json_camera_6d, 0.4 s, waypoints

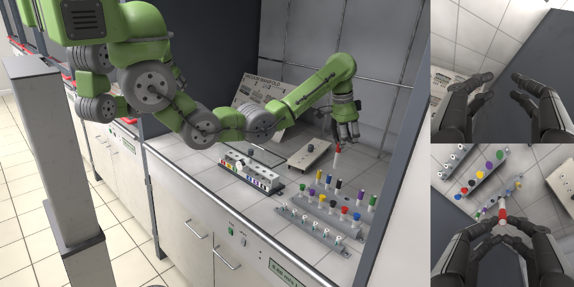R 430 -6 968, 25 85 46, -6 -47 88, 11, tips 18 -12 147, 18 15 146, -18 7 144, -18 -7 144. L -189 -261 1442, 18 62 76, -92 -17 36, 29, tips 18 22 147, 18 -23 146, -18 -22 146, -18 22 146. Base. Camera 695, -1 -89 -46
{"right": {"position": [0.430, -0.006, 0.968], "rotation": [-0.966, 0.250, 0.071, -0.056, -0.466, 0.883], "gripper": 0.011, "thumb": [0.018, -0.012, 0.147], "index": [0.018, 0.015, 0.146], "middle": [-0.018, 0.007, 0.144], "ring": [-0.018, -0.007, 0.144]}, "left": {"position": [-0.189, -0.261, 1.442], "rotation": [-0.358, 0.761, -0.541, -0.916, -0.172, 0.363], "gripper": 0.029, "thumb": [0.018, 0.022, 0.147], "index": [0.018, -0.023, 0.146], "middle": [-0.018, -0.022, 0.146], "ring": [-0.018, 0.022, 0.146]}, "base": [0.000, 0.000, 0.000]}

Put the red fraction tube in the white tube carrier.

{"right": {"position": [0.297, -0.052, 1.056], "rotation": [-0.949, 0.130, 0.286, 0.199, -0.457, 0.867], "gripper": 0.000, "thumb": [0.018, -0.005, 0.143], "index": [0.018, 0.004, 0.142], "middle": [-0.018, 0.004, 0.143], "ring": [-0.018, -0.004, 0.143]}, "left": {"position": [-0.190, -0.261, 1.443], "rotation": [-0.358, 0.761, -0.541, -0.915, -0.172, 0.364], "gripper": 0.029, "thumb": [0.018, 0.022, 0.147], "index": [0.018, -0.023, 0.146], "middle": [-0.018, -0.022, 0.146], "ring": [-0.018, 0.022, 0.146]}, "base": [0.000, 0.000, 0.000]}
